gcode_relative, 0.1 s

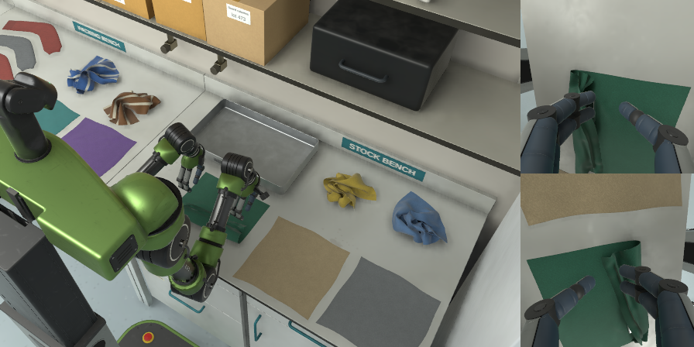R 497 -147 70, -25 0 -97, -97 7 25, 30, tips 0 -24 145, 12 24 146, -12 23 146. L 497 69 70, -26 0 -97, 97 0 -26, 30, tips 0 24 146, 12 -23 147, -12 -23 147. Base. Camera -282 -729 1437, 53 35 -77, 54 -84 -1

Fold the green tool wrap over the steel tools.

T1 G91 G1 X0.8 Y0.1 Z1.6 A0.0 B0.0 C0.0 S30.2
T2 G91 G1 X-0.4 Y0.3 Z0.5 A0.4 B-0.4 C0.0 S30.1
